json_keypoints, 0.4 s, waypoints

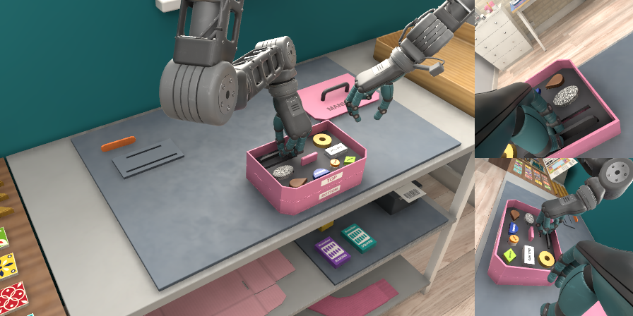R -20 -83 887, 0 0 -100, 49 87 0, 32, tips 15 23 125, 23 70 125, 7 71 126, -10 40 66. L 23 126 837, 18 1 -98, 98 7 18, 0, tips 15 -37 124, 24 -52 125, 7 -53 125, -11 -43 56. Base. Camera -688 683 1560, 66 -40 -64, -52 -86 0
{"right": {"points": [-19.8, -82.5, 1006.8, -32.7, -105.4, 886.8, -6.9, -59.7, 886.8], "thumb": [15.0, 23.1, 124.5], "index": [23.3, 70.2, 124.9], "middle": [6.6, 70.9, 125.7], "ring": [-9.9, 40.1, 66.3]}, "left": {"points": [1.1, 124.3, 954.8, 32.8, 126.4, 838.6, 12.9, 124.9, 834.9], "thumb": [14.9, -37.3, 124.3], "index": [23.8, -51.8, 125.5], "middle": [6.5, -53.4, 124.6], "ring": [-10.7, -43.1, 55.8]}, "base": [0.0, 0.0, 0.000]}

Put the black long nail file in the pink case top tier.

{"right": {"points": [-19.9, -82.8, 1006.9, -32.8, -105.5, 886.9, -7.0, -60.1, 886.9], "thumb": [15.1, 23.1, 124.5], "ring": [-10.4, 39.8, 65.6]}, "left": {"points": [1.1, 124.2, 952.4, 35.5, 126.5, 836.8, 10.5, 124.6, 832.1], "thumb": [14.9, -33.5, 124.5], "index": [23.9, -55.7, 125.3], "middle": [6.1, -56.5, 124.6], "ring": [-10.8, -43.1, 55.7]}, "base": [0.0, -0.1, 0.000]}
